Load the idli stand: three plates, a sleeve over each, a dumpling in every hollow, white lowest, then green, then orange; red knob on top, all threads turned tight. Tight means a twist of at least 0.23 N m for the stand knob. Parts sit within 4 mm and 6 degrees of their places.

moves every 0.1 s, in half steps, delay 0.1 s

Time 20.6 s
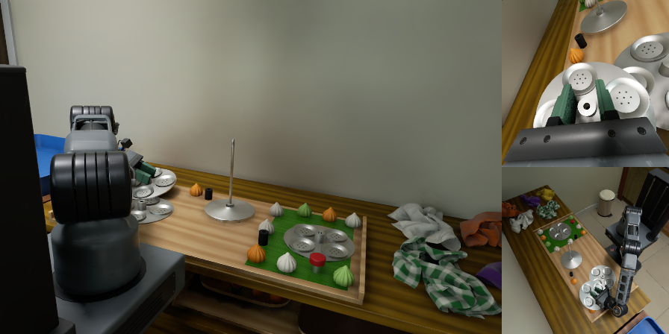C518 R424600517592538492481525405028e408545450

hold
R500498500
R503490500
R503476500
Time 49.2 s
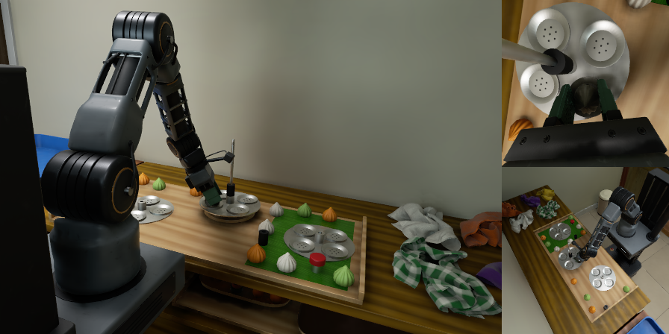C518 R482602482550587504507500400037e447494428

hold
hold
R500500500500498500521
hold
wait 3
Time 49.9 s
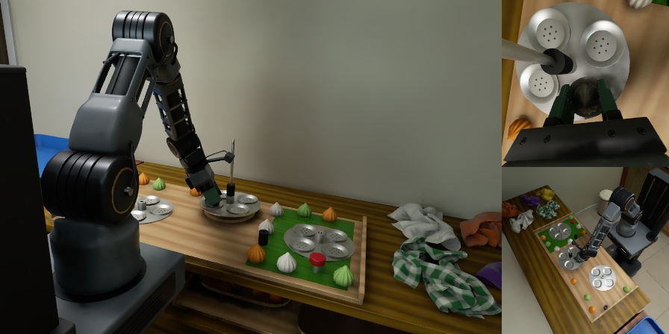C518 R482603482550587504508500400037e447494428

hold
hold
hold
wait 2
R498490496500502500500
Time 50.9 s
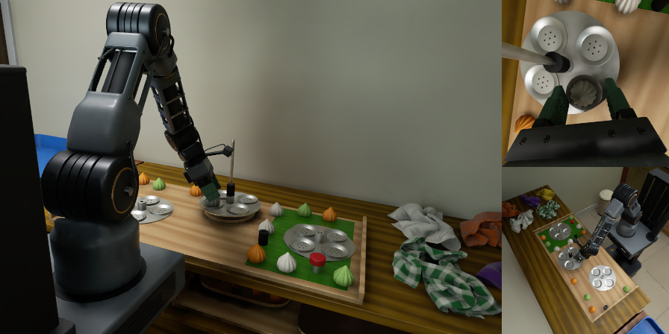C518 R480596479550587502504500400058e446491424

R543462425500520500500
R562484416500522500500
R572500412500524500500
R576508410498524499500
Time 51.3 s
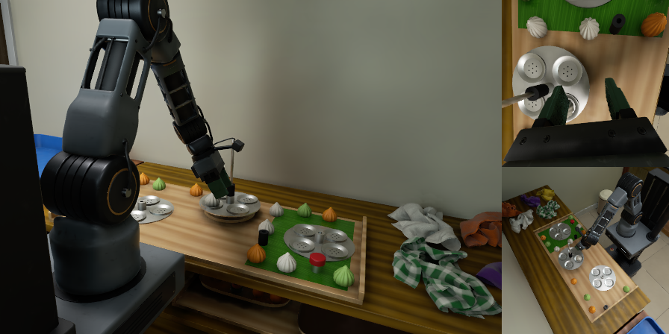C518 R490589463549587495489500401058e448485412

R575510411498524499500
R575510411500524500500
R577512412500524500500
R577512412498524499500
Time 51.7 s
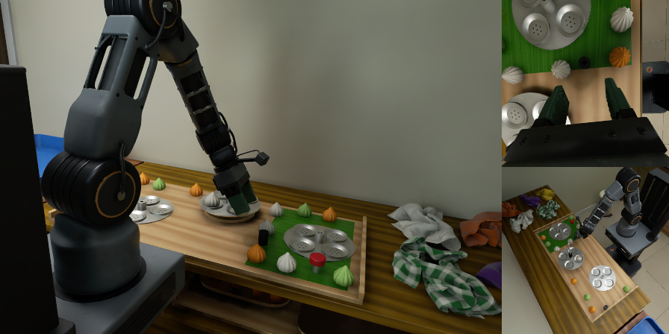C518 R506591444547587487472500404058e454483406

R577512412498524499500
R577512412498524499500
R574514416498522499500
R563522427500520500500
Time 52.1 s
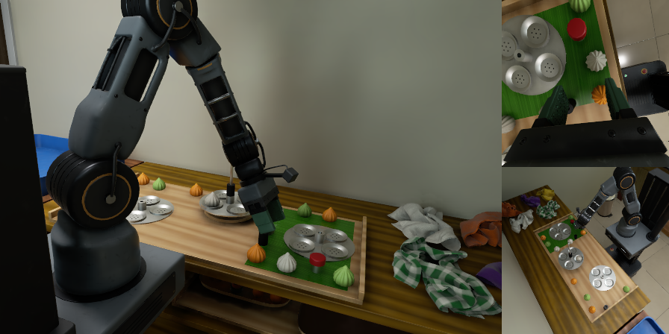C518 R522594426544587478456500410058e462484402

R549528444501516498500
R528528469
R512524487498502499500
R504514498
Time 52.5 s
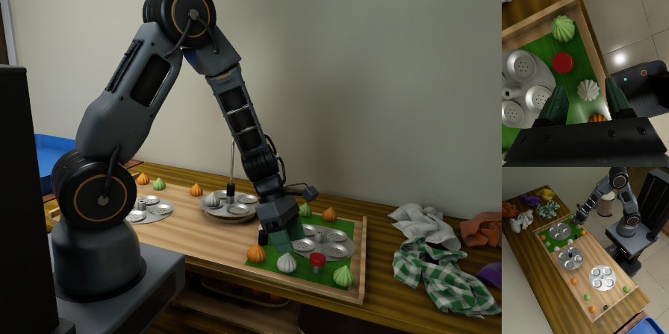C518 R531600415542587474448500415058e471487401

hold
hold
hold
R502516501
R503532500
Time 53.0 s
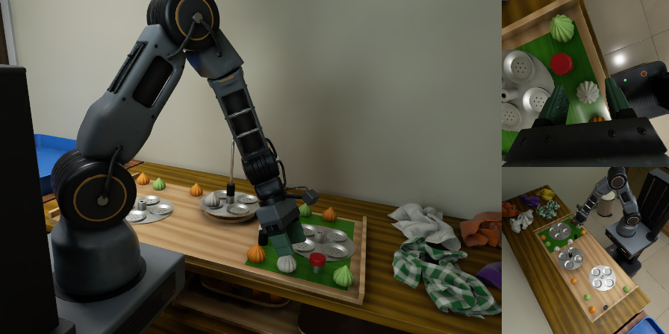C518 R531601415543587474448500415058e471487402

R503540500
R500538500
R500530500
R500518500
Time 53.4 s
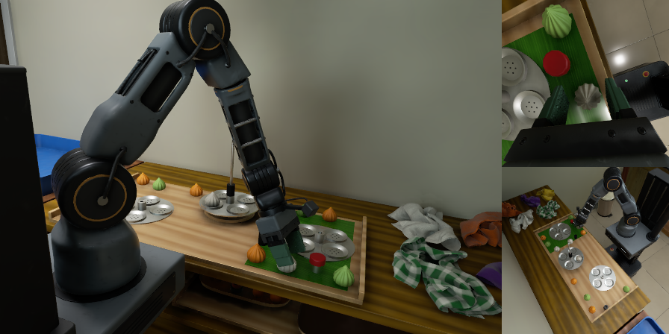C518 R531608415543587474448500415058e476491405

R500508500
hold
hold
hold
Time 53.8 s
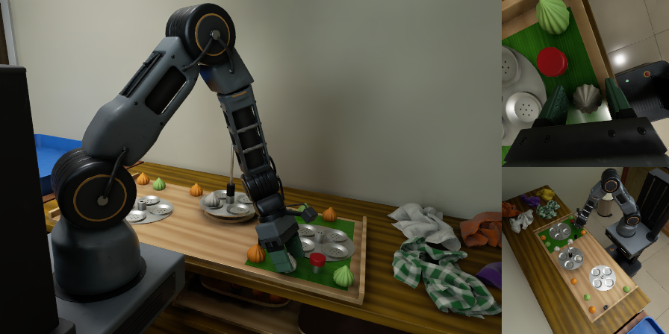C518 R532610416543587474448500415058e478493406

R498500499500502500478
hold
R500500500
hold
hold
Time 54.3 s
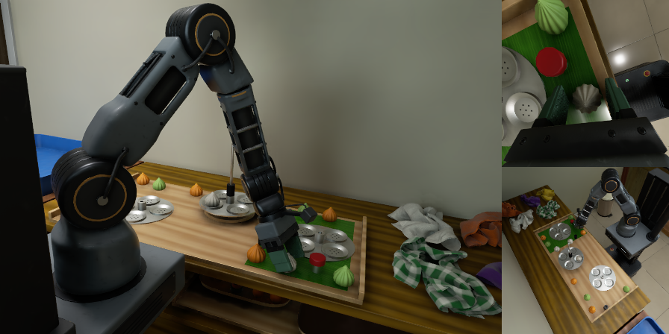C518 R531610415543587473447500415055e478493406

hold
hold
hold
hold
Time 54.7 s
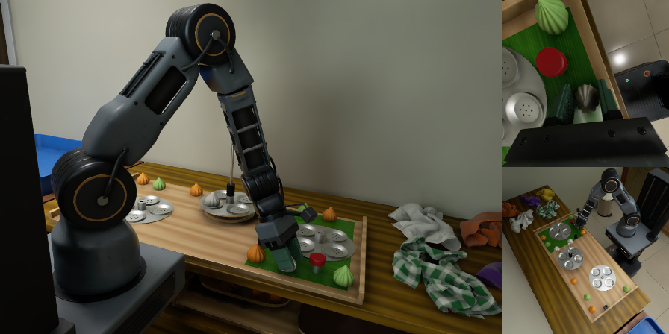C518 R531610415543587473447500415036e478493406

hold
R500484500
R500468500
R500450500
R500436500
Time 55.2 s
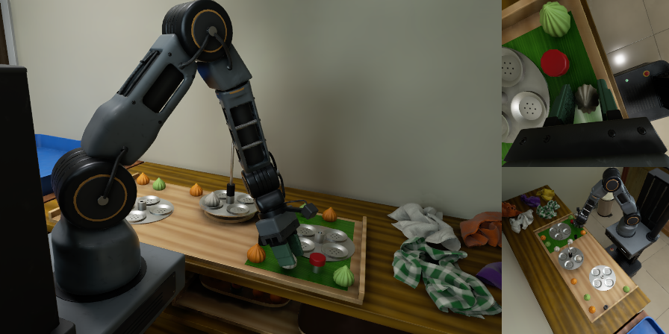C518 R531607415543587473447500415036e476491405

R502414501
R502398501
R500390503
R500388503
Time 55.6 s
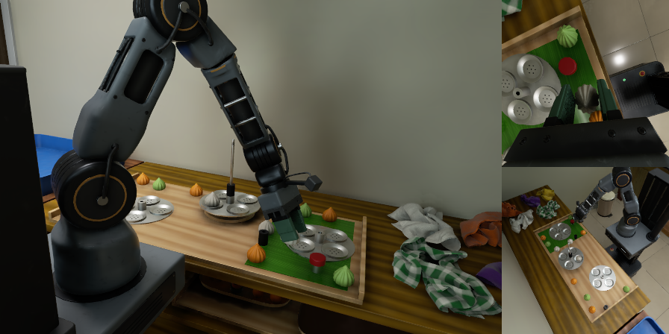C518 R531587416542587474447500415036e461482394

R499388504
R499388504
R500388507498502499500
R497388510
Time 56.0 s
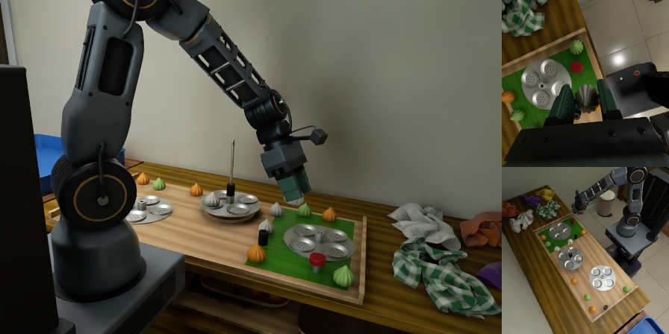C518 R531566416542587474447500415036e452478388

R497390515500502500500
R494392518500504500500
R490402527500506500500
R487422538500506500500
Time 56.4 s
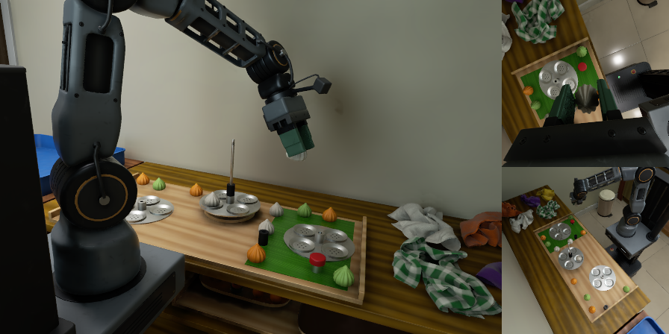C518 R530542419542587473446500416036e445477383

R482456551498506499500
R476488567498510499500
R470508585500512500500
R465516596500514500500
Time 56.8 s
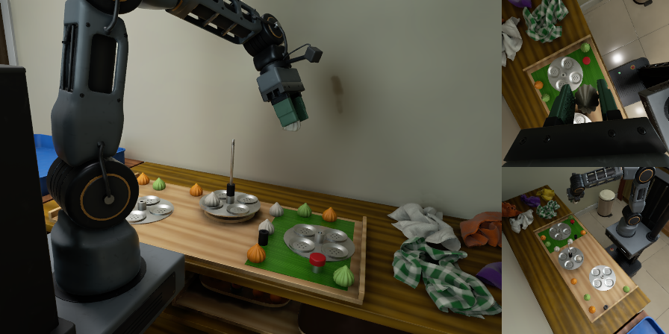C518 R526532430541586471441500419036e446477386

R460518602500514500500
R459520604500514500500
R460524602502514501500
R461530600502514501500
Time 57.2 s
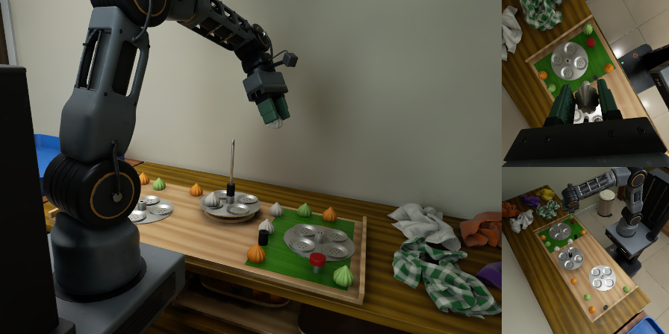C518 R518535451537586466433500425036e452480399

R463528602500514500500
R461526603501514498500
R463524602501514498500
R462526599500514500500
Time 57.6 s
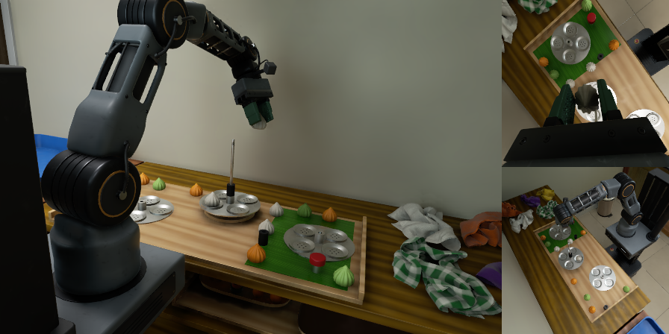C518 R509540473534586463426500433036e456488416

R459536596502514501500
R456548587502514501500
R452550562500516500500
R450546538500520500500
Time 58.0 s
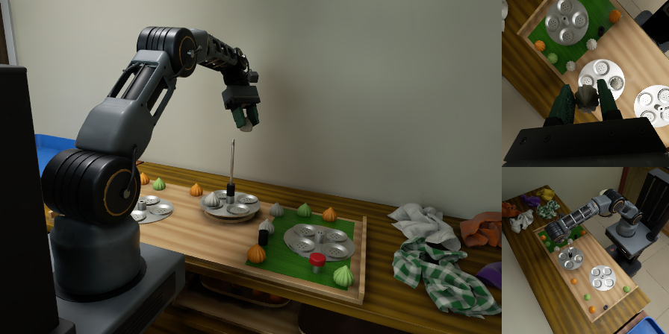C518 R500547493529587459419500441036e458502433

R451536513501528498500
R452528497503534500500
R462526494502538501500
R474526498502538501500
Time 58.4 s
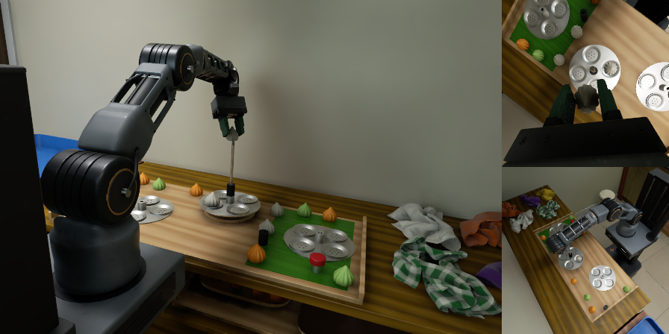C518 R490556497521586455409500458036e456508439

R486542505500534500500
R491560508500530500500
R494582508500524500500
R495600506500516500500
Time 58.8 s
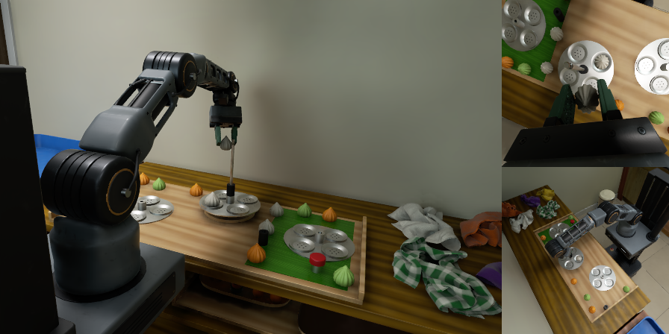C518 R486565498509587451402500482036e457513442

R498608503500510500500
R499606502502506501500
R500590500
R500570500
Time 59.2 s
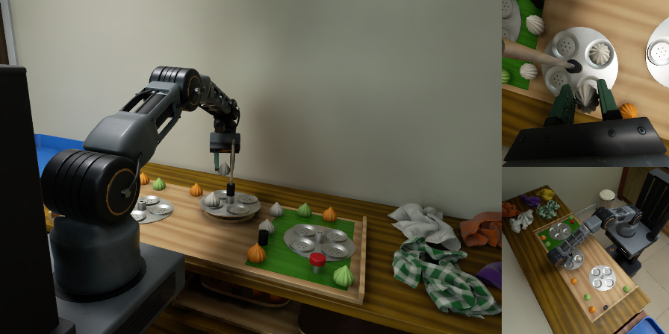C518 R485587499505587450400500491036e459521446

R500550500500500500500
R500534500
R500518500
hold
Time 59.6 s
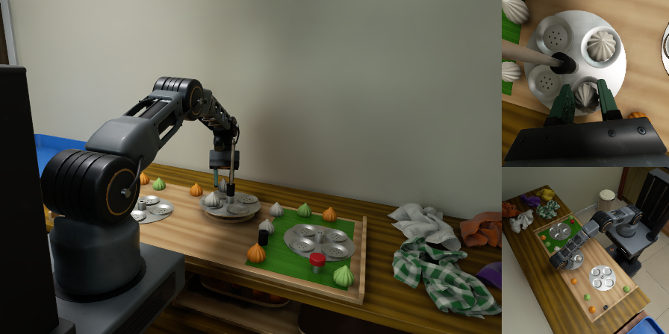C518 R485599499504586450400500492036e460526449

R500500500
hold
R500500500
R498506499
R498510499
R498514499
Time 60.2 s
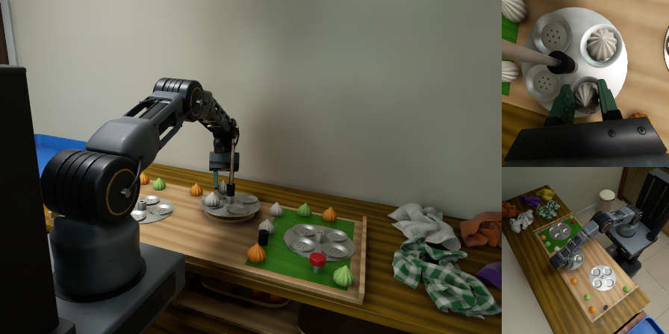C518 R485600499504587450400500492036e460526449

R500512500
hold
R500502500
hold
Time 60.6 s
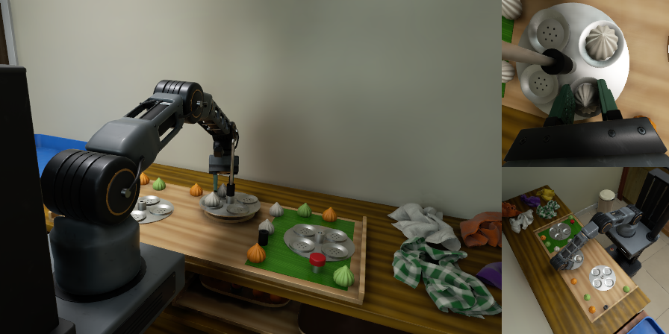C518 R485602499504587450400500492036e460527449

hold
R500498500500500500521
hold
R500500500
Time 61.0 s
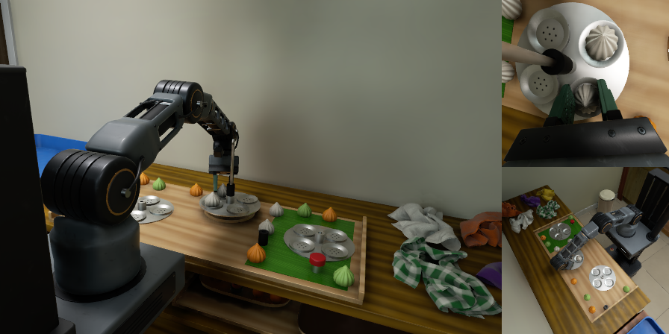C518 R485602499504587450400500492036e460527449

hold
hold
hold
hold
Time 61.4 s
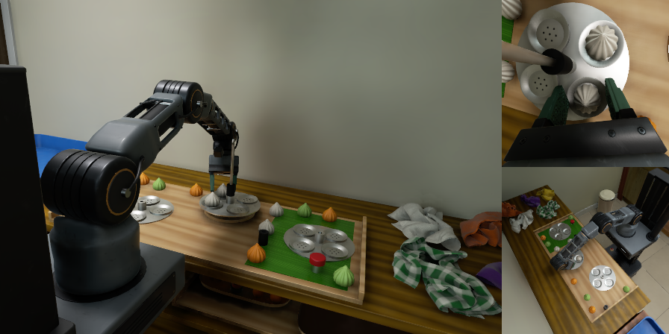C518 R485602499504587450400500492057e460527449

hold
R502492507500502500500
R507480515502506501500
R513462527504512501500
R519446531506516499500
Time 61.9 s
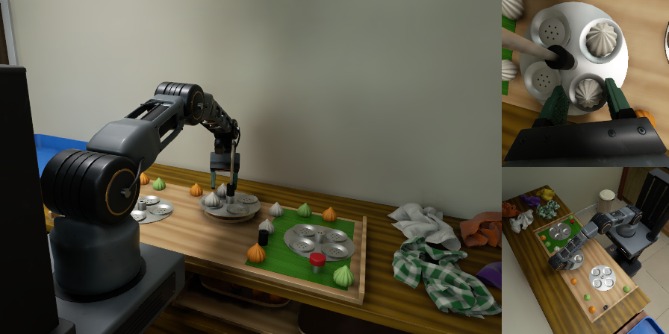C518 R486599501502587451400500495057e460529449

R524430525508520499500
R530422510510526500500
R549432481507528500500
R568454455502530501500
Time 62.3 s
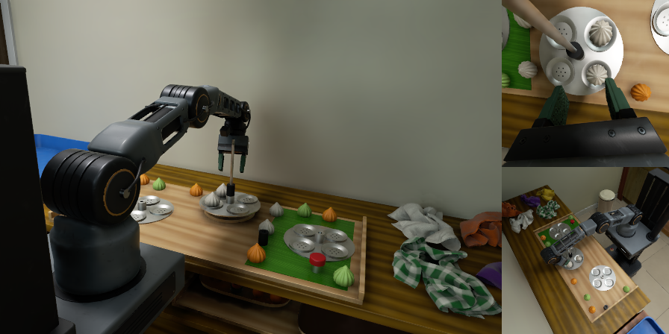C518 R491584505495590456401500511057e464530449

R579488439494532501500
R582516436492532501500
R576536434489532505500
R566544427486532505500
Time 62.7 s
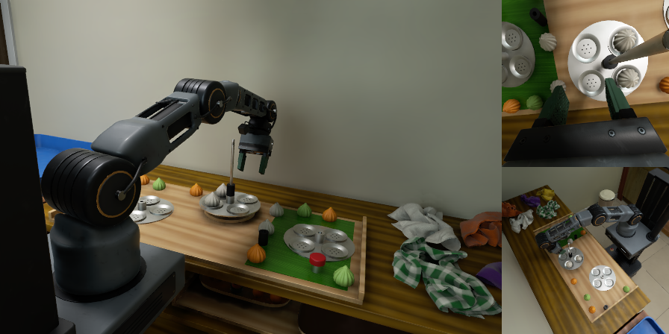C518 R508583493484588456406500534057e473525443

R551540413482532507500
R534534403481530509500
R516526397481526513500
R501522397479522515500
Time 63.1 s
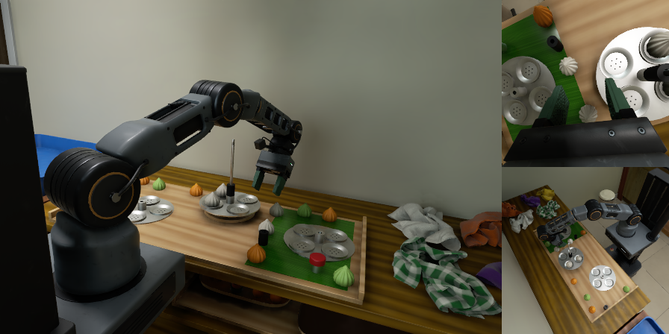C518 R517591474468581451416500554057e483525437

R494524414482518511500
R491528434486512509500
R494530461491506506500
R497524483
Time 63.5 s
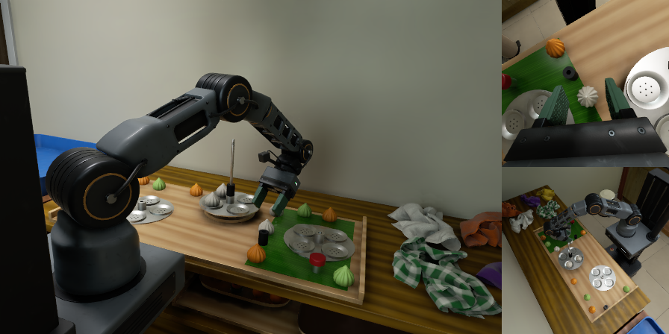C518 R516598456455571446423500564057e488522430

R500512497
R500504500
hold
hold
R500514503
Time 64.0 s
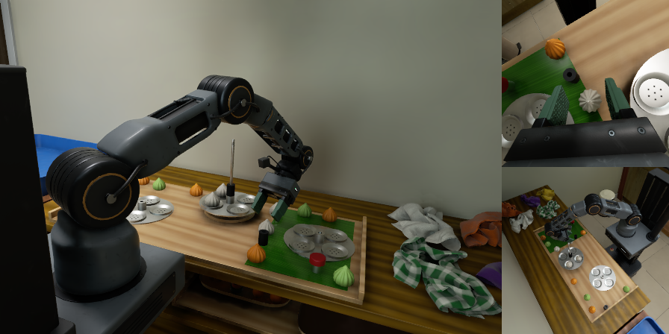C518 R516600456455571446423500564057e488522430

R500530503
R500540503
R502538501
R500530500
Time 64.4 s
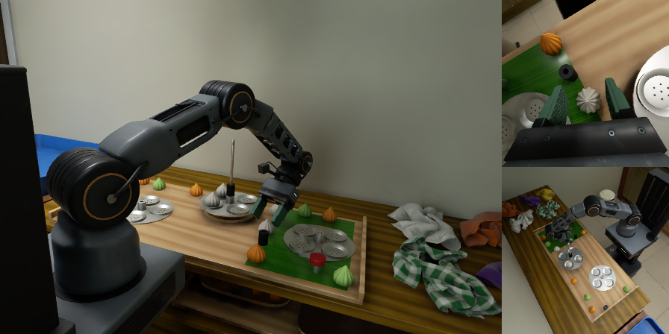C518 R516605456455571446423500564057e489526432

R500518500
R500508500
R500502500
hold
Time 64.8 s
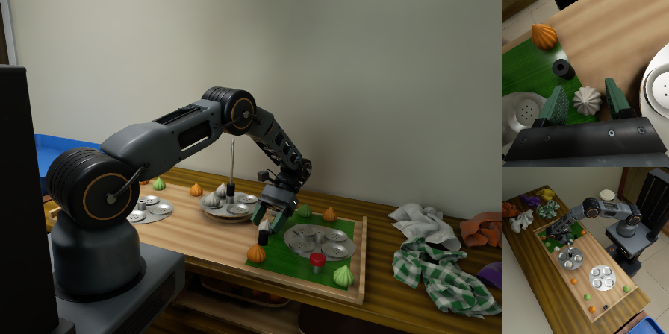C518 R516609456455571446423500564057e490528432

hold
R500500500500500500478
hold
hold
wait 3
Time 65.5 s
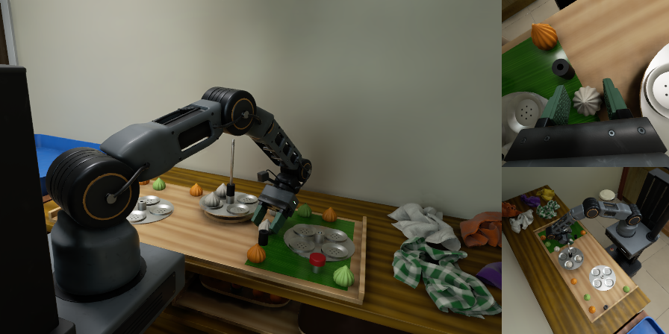C518 R516609456455571446423500564048e490528432

hold
hold
hold
hold
R500484500
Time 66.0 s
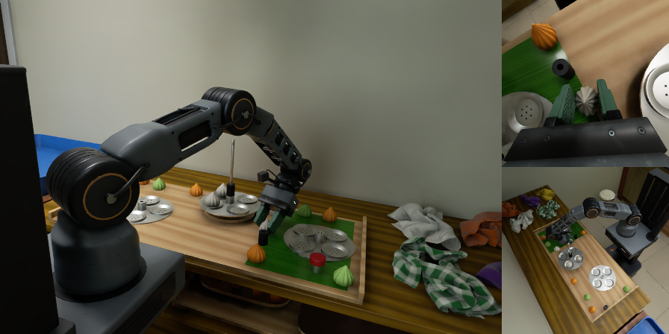C518 R516609456455571446423500564036e490528432

R500468500
R498446499
R497432498
R495410494
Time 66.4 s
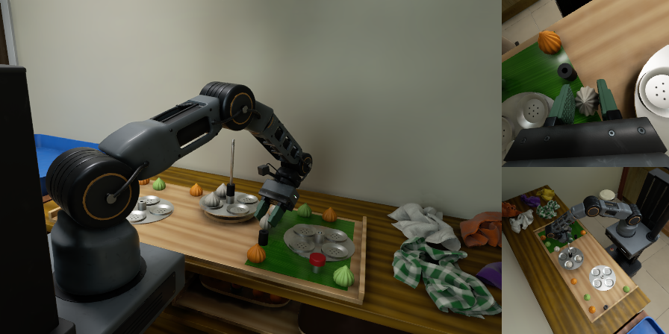C518 R516603456455571446423500564036e489524431

R490396490
R485388484499502502500
R479388477
R471396469
